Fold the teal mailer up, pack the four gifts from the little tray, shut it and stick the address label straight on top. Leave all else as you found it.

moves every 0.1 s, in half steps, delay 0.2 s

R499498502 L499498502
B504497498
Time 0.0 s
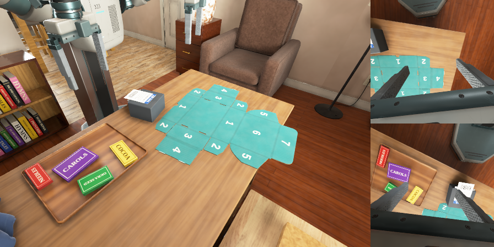C541 R426574386500600500535500594128e343490376 L510570479500600500535500594128e512514563

B513491493
B524482486
B535474479
B543468475
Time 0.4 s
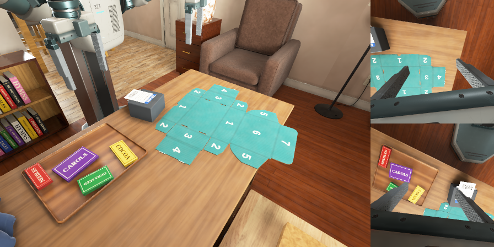C541 R426573381500600500537500593128e344490371 L512569472500600500537500593128e516514555

B546465473
B545466473
B541469475
B534475480
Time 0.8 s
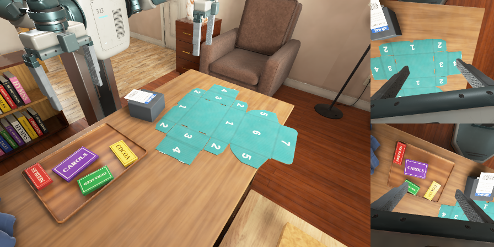C541 R428574355500600501544500590128e344490353 L520570439500600501544500590128e530514523

B524483486
B511492493
hold
hold
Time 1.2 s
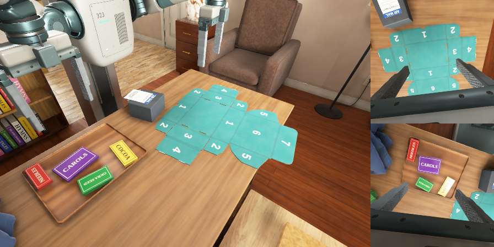C541 R428574341500600501548499588128e343490343 L524570420500600501548499588128e537513505

hold
hold
hold
hold
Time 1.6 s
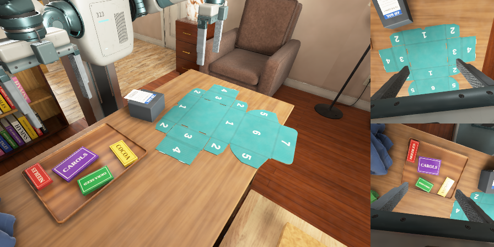C541 R427574342500600500548500588128e343490344 L523570422500600500548500588128e537514505

hold
hold
hold
hold
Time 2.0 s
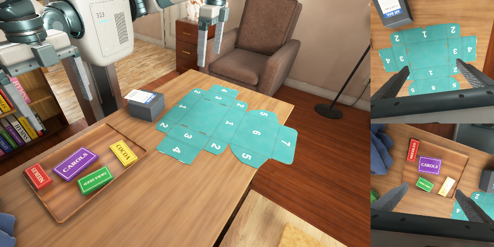C541 R427573342500600500548500588128e343490344 L523570422500600500548500588128e537513505

hold
hold
R497498505500502500500
R495500505501504498500
R495502503503506497500
